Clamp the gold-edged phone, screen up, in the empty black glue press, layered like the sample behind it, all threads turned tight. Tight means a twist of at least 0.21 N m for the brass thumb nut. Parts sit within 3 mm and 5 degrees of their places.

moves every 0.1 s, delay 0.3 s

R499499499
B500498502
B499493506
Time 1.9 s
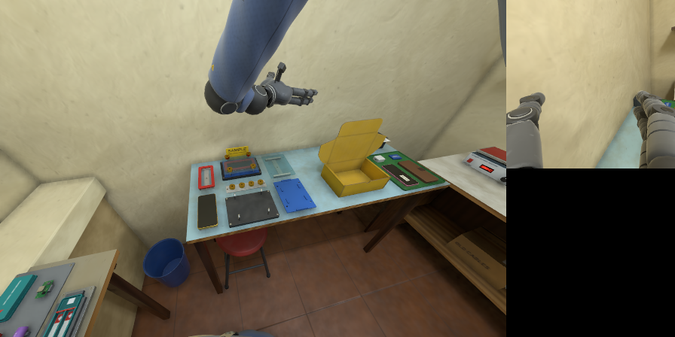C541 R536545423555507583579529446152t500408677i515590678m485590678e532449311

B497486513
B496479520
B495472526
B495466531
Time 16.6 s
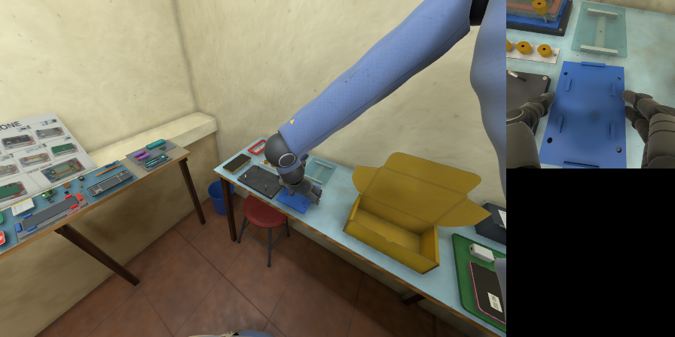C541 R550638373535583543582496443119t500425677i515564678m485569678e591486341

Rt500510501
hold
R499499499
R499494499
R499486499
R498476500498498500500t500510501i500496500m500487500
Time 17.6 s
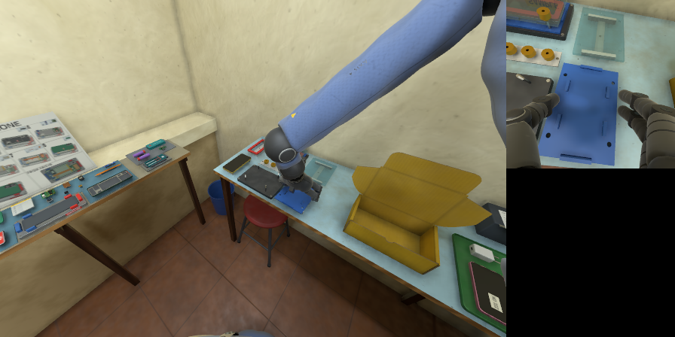C541 R550631373534584542583494445100t500436678i515557679m485558678e596480335

hold
Ri500501500
R499499499t500496500i500504500m500504500
R501500498501502500500t500489500i500512500m500512500
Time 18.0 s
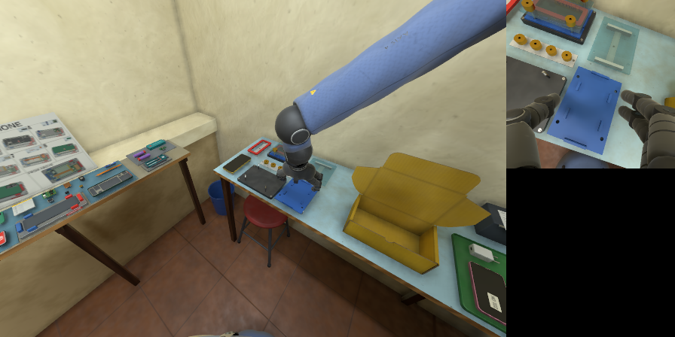C541 R547625374525587543593492463105t500435677i515563678m485563678e604477330

R501501498501504499500t500485500i500516500m500516500
R501502498501505499500
R501502498502506499500t500492500
R501502497502506499500i500502500
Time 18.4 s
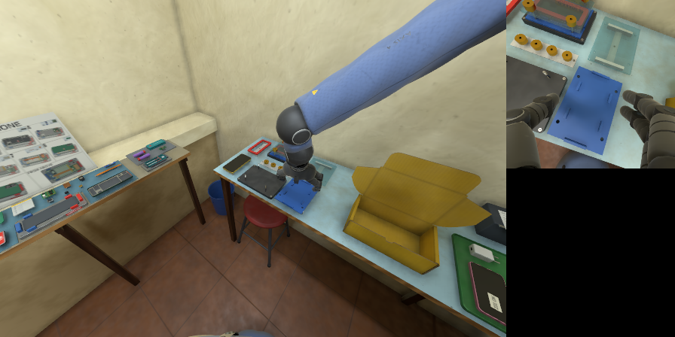C541 R548625374525587543592492461118t500429677i515570678m485570678e603477331

R501502498502506499500
R501502498502506499500
R501501498502505500500
R501501498502505500500
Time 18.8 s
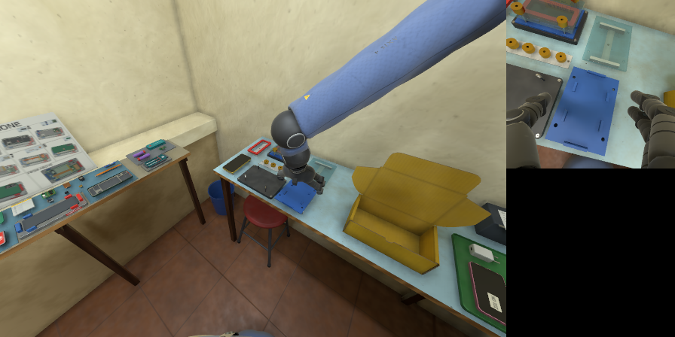C541 R549627373530585542588492453138t500419677i515580678m485579678e598478333

R501501498502504499500
R500501498502503499500
R500500498501503499500
hold
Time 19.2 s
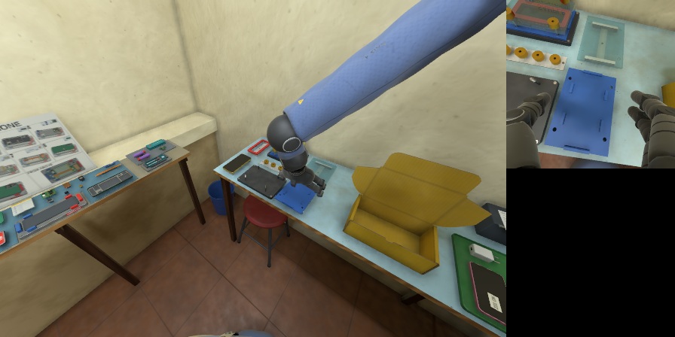C541 R550628373534584542584494446139t500418677i515580678m485580678e594479335

hold
R497507502500503500500
R494515504501505500500
R494518503501504500500e487515514
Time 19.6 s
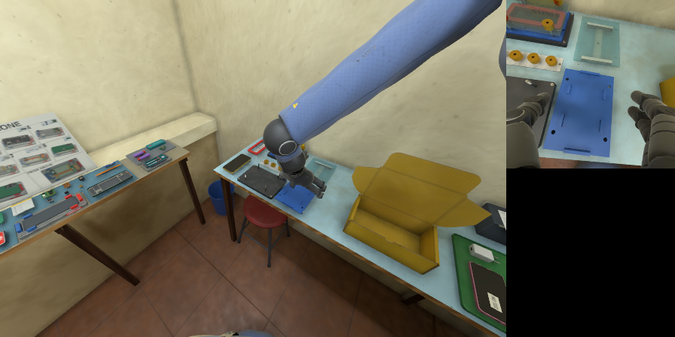C541 R550628373536583542582494443139t500418677i515580678m485580678e593479335

R496517501e492514511
R499514499e498513509
R500510498e500512507
R500506498t500506500i500495500m500496500e500507504
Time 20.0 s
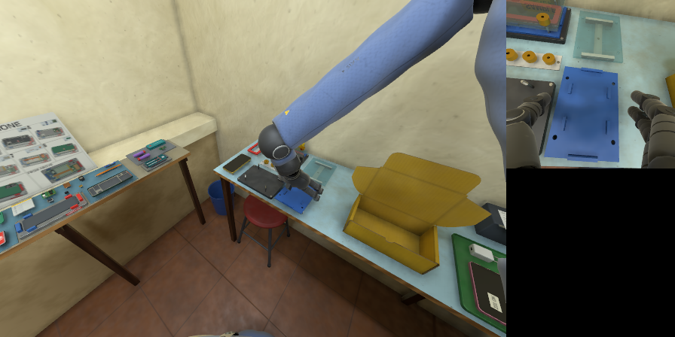C541 R549635374538583541579494439139t500418677i515580678m485580678e587484341

R499505499t500515500i500488500m500488500
Ri500488500
Rt500514501i500488500m500489500
Rt500512502i500495500m500504500
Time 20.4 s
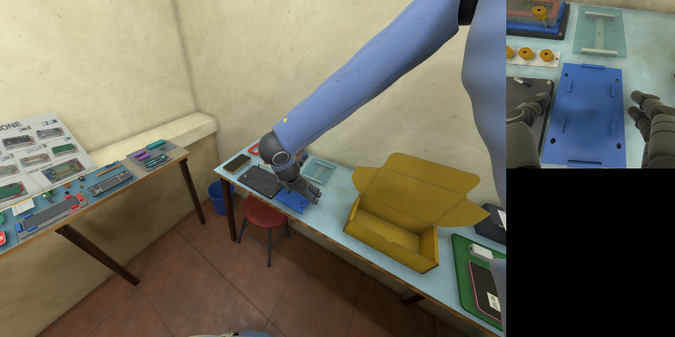C541 R548638375536583543579497438137t500418676i515577678m485578678e588486342

Rt500511502i500496500
Ri500499500m500501500
Rt500504502i500497500m500493500
Rt500505502i500496500m500491500
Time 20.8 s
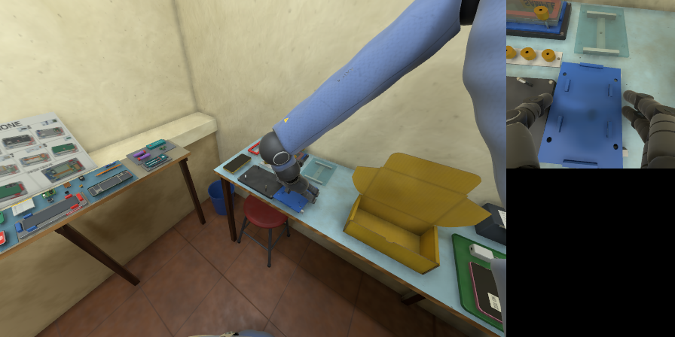C541 R548638375536583543579498438122t500423675i515565678m485570678e588486342

hold
Rt500509501i500495500m500494500
Ri500495500
Rt500510501m500495500
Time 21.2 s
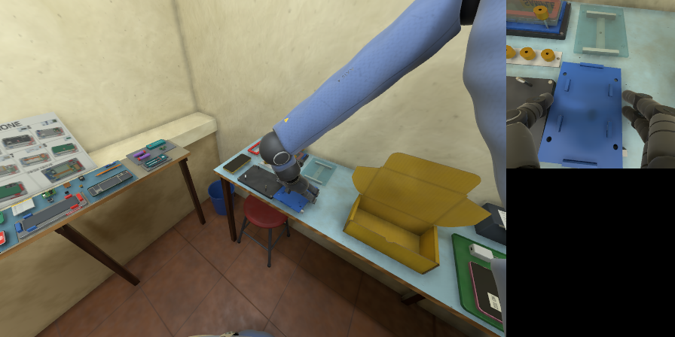C541 R548638374536583543579498438119t500423676i515562678m485566678e588486342

Rt500512502i500496500m500493500
Rt500514502i500495500m500491500
Rt500515502i500495500m500490500
R500503498497500497500t500514502
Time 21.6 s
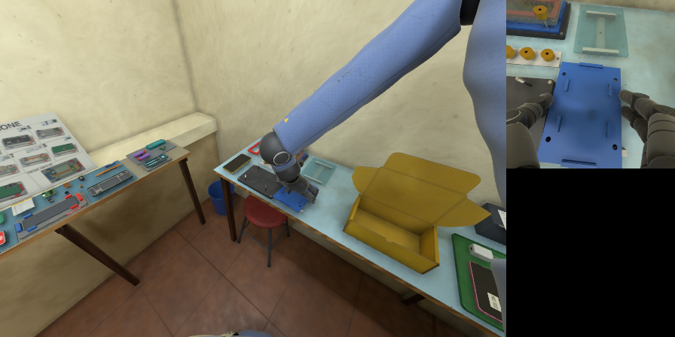C541 R548638375536583543579498438115t500424675i515557678m485565678e588486342

Rt500511501i500499500m500493500
Rt500508501i500501500m500494500
Rt500507501i500503500m500495500
R501503498t500506501
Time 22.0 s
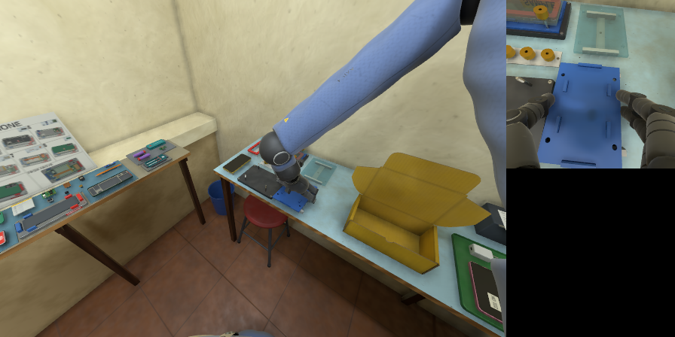C541 R548638374536583543579498439109t500427676i515553678m485563677e588486342

Rm500496500
Rt500506501
Ri500501500
Rm500497501
hold
Rt500506501i500501500
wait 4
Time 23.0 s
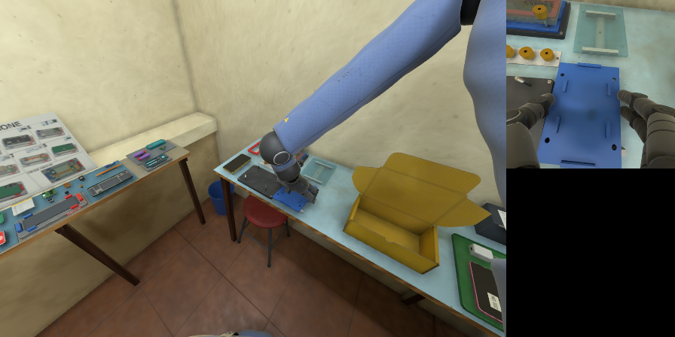C541 R548638374536583542579497438111t500426675i515556678m485563678e588486342

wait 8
R501500499t500504502i500503501m500499501
R501496499t500500502i500511501m500506501
R500488499498500498500t500499501i500519500m500514500
R498482501t500493501i500520500m500516500
R491483506500500500500t500491500i500514499
R483489512
R479494516501500501500
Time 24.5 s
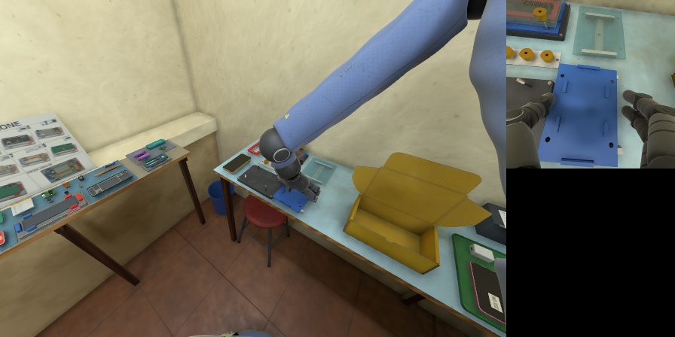C541 R549634374537583541579495439126t500425677i515573679m485574679e589483339

R478498518502500501500t500500499e487503506
R479500517502500501500t500501500e486505507
R481501514501500501500t500501500e490507507
R487505509501500501500e494509507
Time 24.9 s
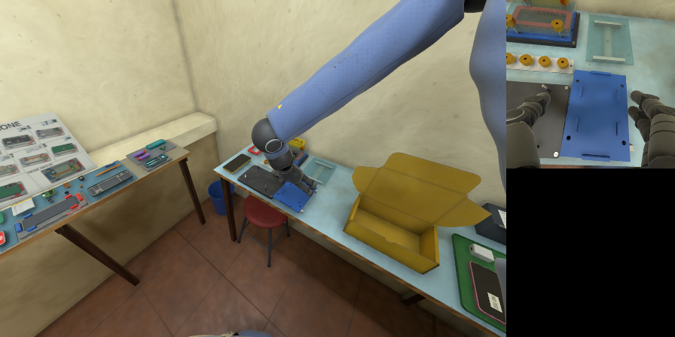C541 R541631381536583542579497438139t500418677i515579678m485580679e584482340

R494508504e497509506
R498507501
R498503499
R499501499
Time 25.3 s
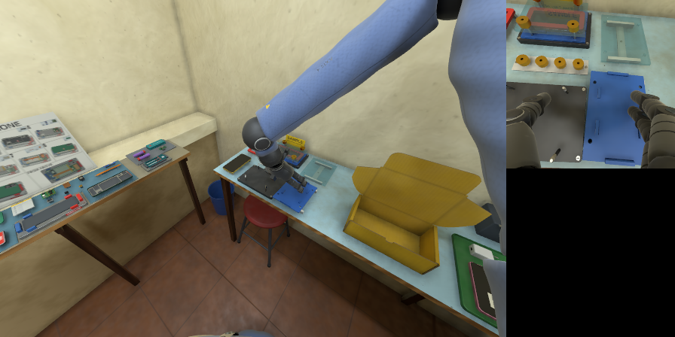C541 R535634386535583543579499438138t500419677i515579678m485580679e580485343

R499501499
hold
hold
R502500497m500500499
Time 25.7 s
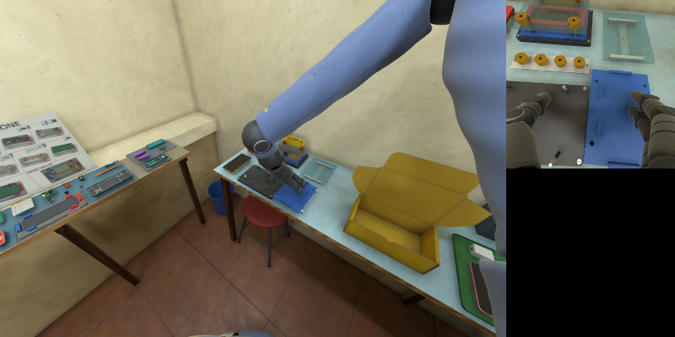C541 R535635386535583543579499438138t500419677i515579678m485580679e580486344

R505500494
R506500493
R507499493
R508499493
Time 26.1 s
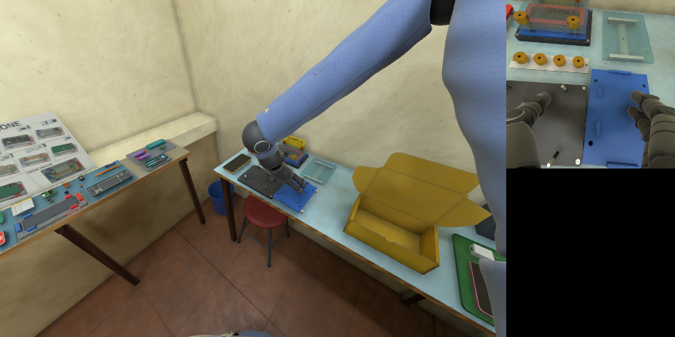C541 R536635385535583543579499438138t500419677i515579678m485579678e581486343

R507499493
R506499494
R505499495
R502499496m500500501
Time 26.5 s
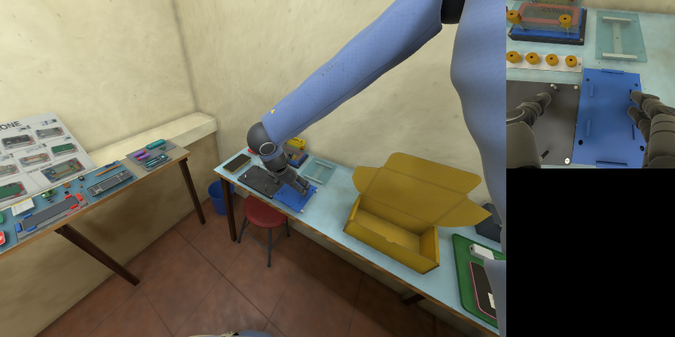C541 R540635382535583543579499438138t500419677i515579678m485580678e583486342

hold
hold
hold
R500498500
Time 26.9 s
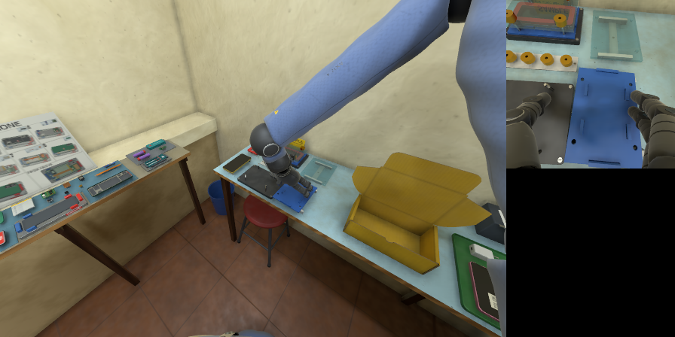C541 R541635381535583543579499438138t500419677i515579678m485580678e585485342

R500497499
R503498495500500500500
R506500491498500498500
R507501490497500497500
R507501490497500496500e495500501
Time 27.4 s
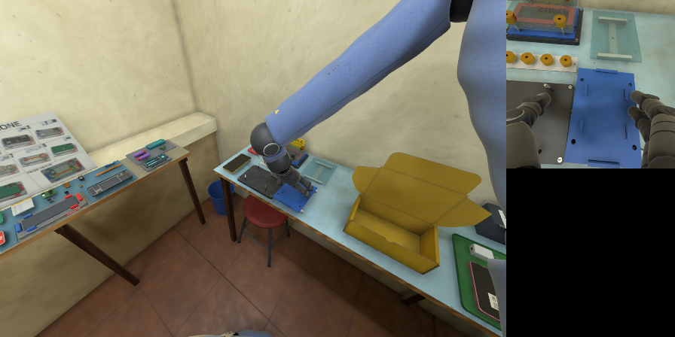C541 R542635380535583543579499438138t500419677i515579678m485580678e585485342

R507501490497500496500e495500501
R506501490498500497500e498501501
R506500492
R506499493
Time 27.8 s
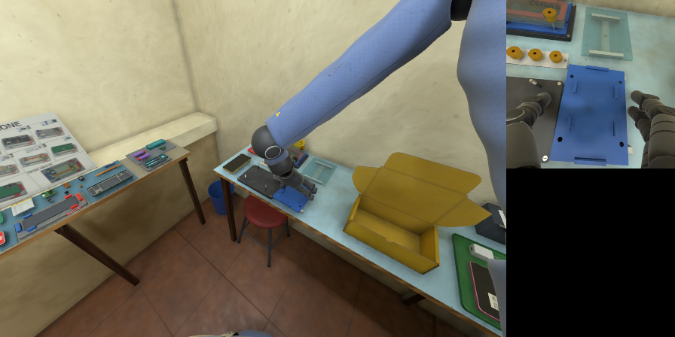C541 R546636376539583539579492439138t500419677i515579678m485580678e584484342

R506499494499501500500
R505499494
R505499494t500501500
R505499494
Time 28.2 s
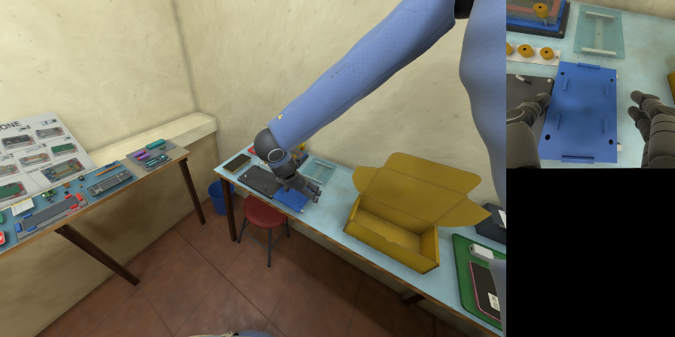C541 R549636373540583538578491438139t500418676i515579678m485580678e585484341

R506499494
R506499494t500501500
R505499494
R503499495
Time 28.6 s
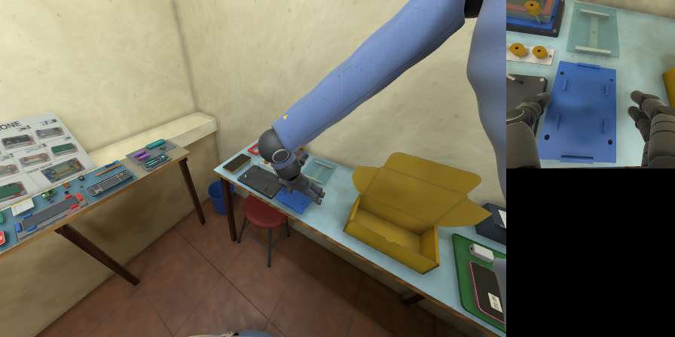C541 R551636371540584538578491438138t500419676i515579678m485580678e588484340

R499498499
R496498502
R496498502
hold
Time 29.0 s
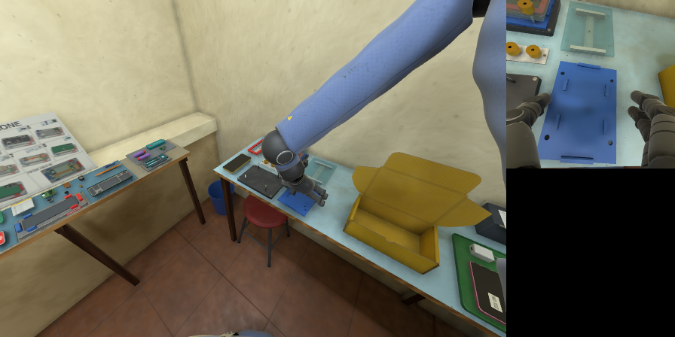C541 R553636369540584538578491438138t500419676i515579678m485580678e589484340

hold
R499499499
hold
hold
R498499499
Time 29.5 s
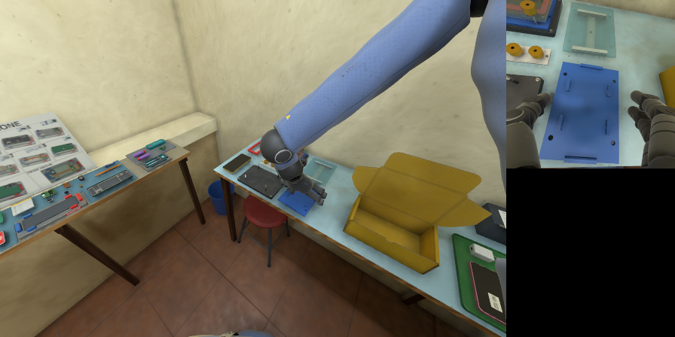C541 R552636370540584538578490438138t500419676i515579678m485580678e589484340

hold
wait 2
R499501500501500500500t500502501i500499501
R499503501t500505502i500496501m500497501
R499505500501501501500t500501500i500499500m500500499
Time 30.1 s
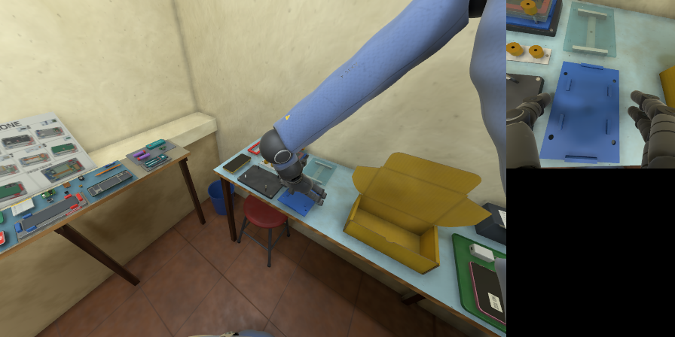C541 R552636370540584538578490438138t500419676i515579678m485580678e588484340

R499504500502501502500t500503500i500497500m500498500
R499504500t500505501i500496501m500496501
R499503500501500501500t500508501i500494501m500494501
R498502500t500498499i500502499m500500499
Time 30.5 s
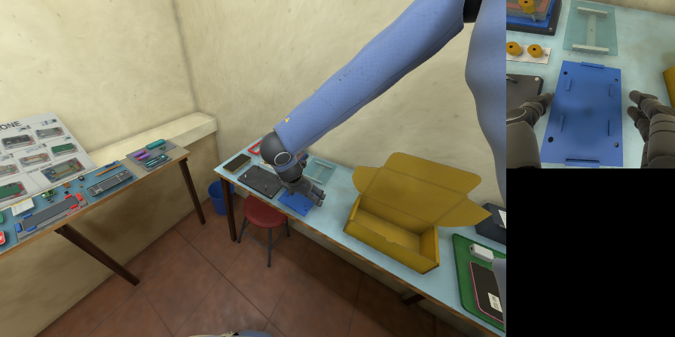C541 R552638370539583539578493437133t500422677i515577679m485578678e589486341

Rt500494499m500502499
Rt500492498m500503499
Rt500502500i500497500m500497500
Rt500514500i500488500m500488500
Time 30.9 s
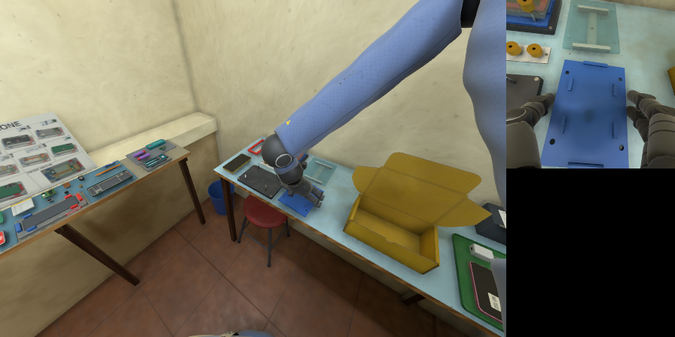C541 R552639371538584539578494437130t500423677i515576678m485576678e589487342

hold
Rt500503500i500501500m500501500
Rt500500501i500504501m500498502
Rt500503501i500502501m500494502
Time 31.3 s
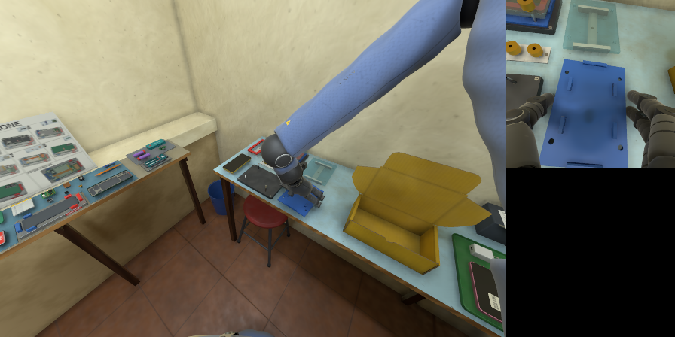C541 R552639371538584539578494437120t500428677i515568678m485573678e589487342

Rt500505501i500497501m500492502
Rt500507501i500494501m500491501
Rt500507501i500495500
hold
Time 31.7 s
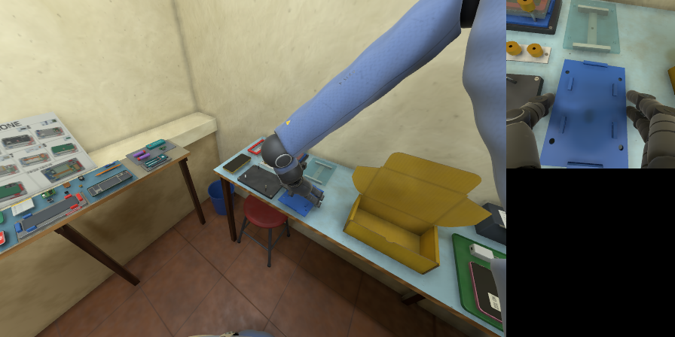C541 R552639371538584539578494437122t500427677i515570679m485574679e589487342

Rt500507501m500491501
Rt500508501i500499500
Ri500499500m500490501
R499497499
R499492499
R499485500e505489493
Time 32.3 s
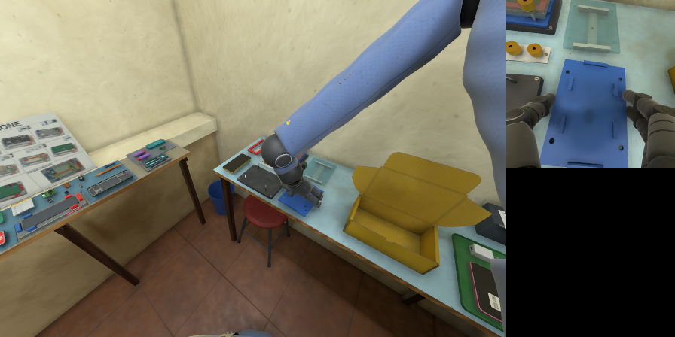C541 R552639371538584539578494437118t500428677i515565679m485574678e589487342

R498475500499498500500e512481486
R496468501497493501500e523478479
R491470504494483502500e539484475
R486477507491474503500e551493475
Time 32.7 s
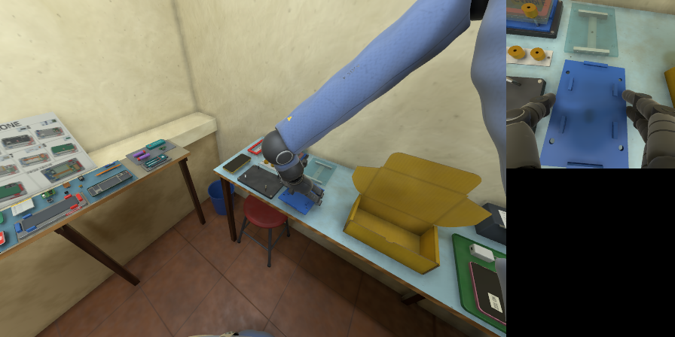C541 R551634371538584539578494438118t500428677i515565679m485573678e591482338

R484485510491469503500e555503478
R482492511493467504500e554512481
R482497511495467504500e552518484
R483498510497467504500e550522485
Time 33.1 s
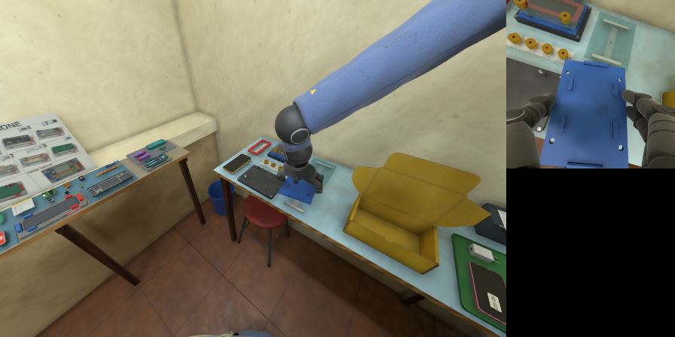C541 R546624374521589540595491470118t500428677i515565679m485574678e609478328

R483499509499466504500e549525485
R482500509501466505500e554539487
R482499510503467505500e555549489
R483500510505468505500
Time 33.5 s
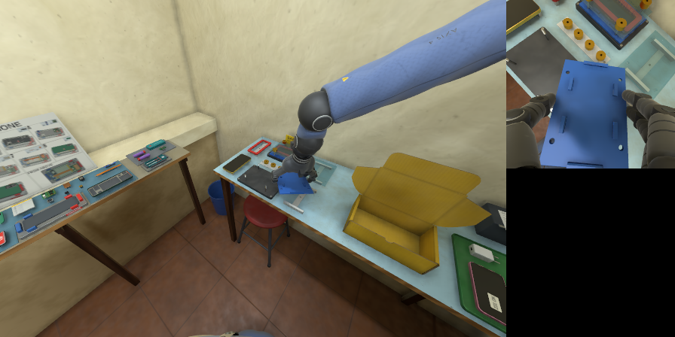C541 R538624379496592539598496520118t500428677i515565679m485574678e628485321

R483500510507470505500
R482500510508473504500
R481502509507478504500
R482504509506483504500e511521501
